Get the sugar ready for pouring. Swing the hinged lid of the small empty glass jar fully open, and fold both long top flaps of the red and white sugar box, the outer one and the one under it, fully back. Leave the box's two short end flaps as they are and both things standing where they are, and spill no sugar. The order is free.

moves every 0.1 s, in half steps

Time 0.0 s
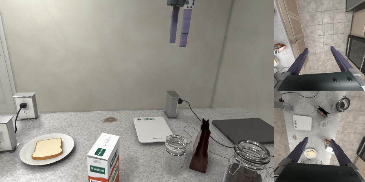C522 R533517397500600500515500401080e587458412 L531516223500600500514500401080e586455216

hold
R500502500 L500504500
R500510500e500512500 L500512500e500512500
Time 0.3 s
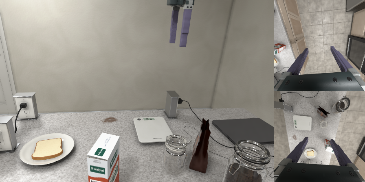C522 R533517397500600500515500401080e587458412 L531516223500600500514500401080e586455216

R500524500e500524500 L500522500e500524500
R500534500e500534500 L500532500e500534500
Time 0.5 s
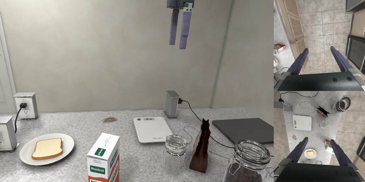C522 R533519397500600500515500401080e587461412 L531518223500600500514500401080e586458216

R500542500e500540500 L500542500e500540500
R500552500e502546499 L500552500e501546502
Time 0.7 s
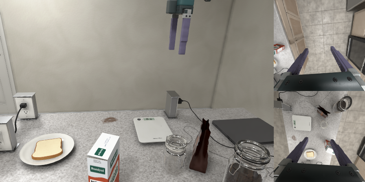C522 R533523397500600500515500401080e587465411 L531522223500600500514500401080e586462216

R500552500e501546497 L500552500e501546502
R500542500e500540500 L500542500e500540500
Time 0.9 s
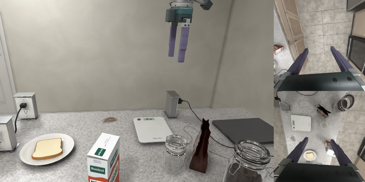C522 R533529397500600500515500401080e587470411 L531528223500600500514500401080e586467216

R500540500e500540500 L500540500e500540500
R500542500e500542500 L500540500e500540500
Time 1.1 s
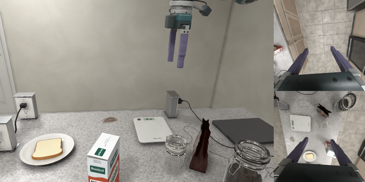C522 R533533397500600500515500401080e587474411 L531532223500600500514500401080e586471216

R500540500e500540500 L500540500e500540500
R500538500e500540500 L500538500e500540500
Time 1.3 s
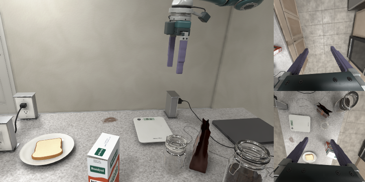C522 R533538397500600500515500401080e587478411 L531537223500600500514500401080e586475216

R500536500e500538500 L500538500e500540500
R500538500e500538500 L500538500e500538500
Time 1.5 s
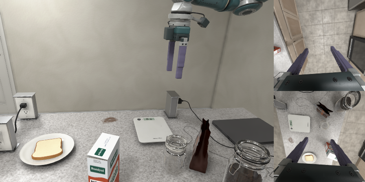C522 R533541397500600500515500401080e587482411 L531540223500600500514500401080e586479216

R500538500e500538500 L500538500e500536500
R500538500e500538500 L500536500e499538498
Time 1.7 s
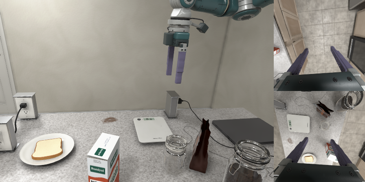C522 R533545397500600500515500401080e587486411 L531544223500600500514500401080e586483216

R500540500e500540500 L500540500e500542500
R500540500e500540500 L500542500e500542500
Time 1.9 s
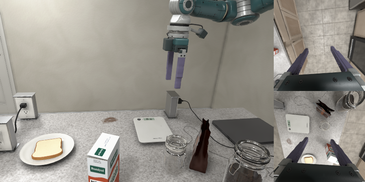C522 R533550397500600500515500401080e587490411 L531548223500600500514500401080e586487216

R500540500e500540500 L500542500e500540500
R500540500e500540500 L500540500e499540498
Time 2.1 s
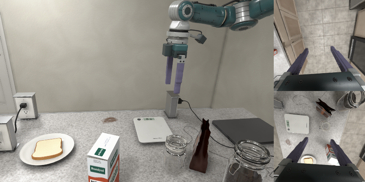C522 R533553397500600500515500401080e587495411 L531552223500600500514500401080e586492216

R500542500e500542500 L499540498e500542500
R500540500e500542500 L500540500e500540500
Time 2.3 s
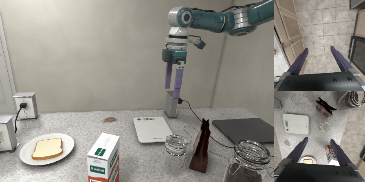C522 R533558397500600500515500401080e587499411 L531557223500600500514500401080e586496216

R500542500e500542500 L500542500e500540500
R500538500e500540500 L500536500e499540498
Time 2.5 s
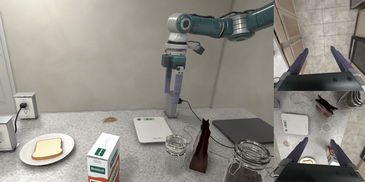C522 R533561397500600500515500401080e587503411 L531560223500600500514500401080e586500216

R500530500e499538503 L500530500e501538497
R500516500e499524503 L500518500e499526498
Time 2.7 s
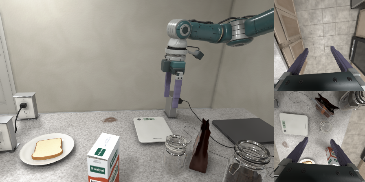C522 R534566397500600500515500401080e587507411 L531565223500600500514500401080e586504216

hold
hold
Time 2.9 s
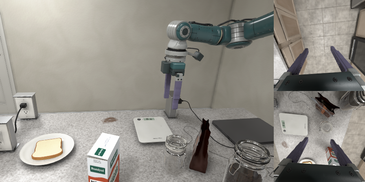C522 R533566397500600500515500401080e587509412 L531565223500600500514500401080e586505216

R500502500
hold
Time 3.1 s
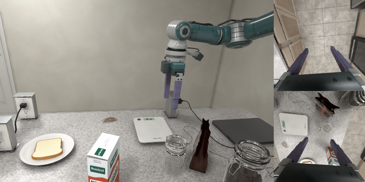C522 R533566397500600500515500401080e587508412 L531565223500600500514500401080e586505216

hold
R484502483503484501500
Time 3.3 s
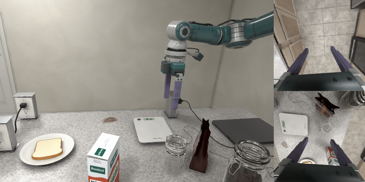C522 R533567397500600500515500401080e587508412 L531565223500600500514500401080e586505216

R466502464504470505500
R451498449505462507500
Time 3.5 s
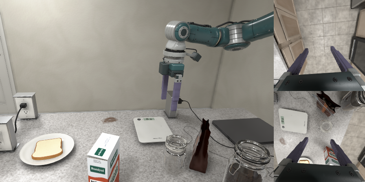C522 R530567393499600501525502403080e584511409 L531566223500600500514500401080e586505216

R447494444507462506500
R442490442507462506500
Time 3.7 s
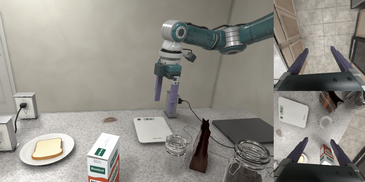C522 R525566388496600503538505408080e579513405 L531566223500600500514500401080e586505216

R442488444507462506500
R441486444507462506500
